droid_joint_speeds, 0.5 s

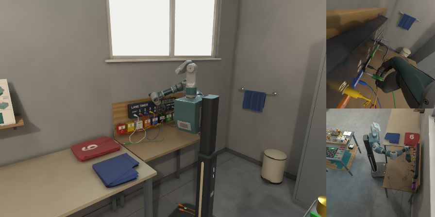R joints 114 42 -128 96 -105 95 -20, 580 -310 1004, 30 -8 -95, -25 -97 0, 9, tips 14 33 124, 24 57 125, 5 59 125, -10 42 56, -22 42 51. Torso joints 706. Base. Camera -601 1145 1556, 59 -76 -26, -79 -61 0

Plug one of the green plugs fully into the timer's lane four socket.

[-0.06, -0.11, 0.05, -0.33, 0.18, 0.06, -0.22, 1.00, 0.000, 0.000, 0.000, 0.000, 0.000, 0.000, 0.000, 0.000, 0.000, 0.000, 0.000, 0.000, 0.000, 0.000, 0.000, 0.000, 0.000, 0.000, 0.000]
